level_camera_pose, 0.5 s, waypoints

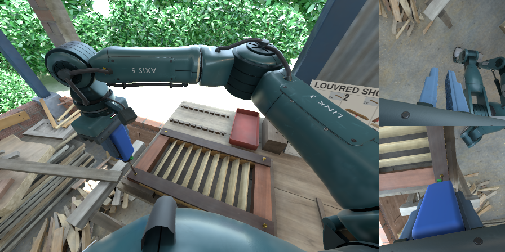R -186 291 235, 0 100 -1, -27 -1 -96, 42. L -415 283 86, 1 100 0, 99 -1 15, 13. Base. Head -9 43. Camera 488, 0 68 73, 100 0 0
R454573309500600499473499404042 L396571271501600500599499515013 B500500500 E500500

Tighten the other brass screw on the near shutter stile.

R454567309500600499473499404032
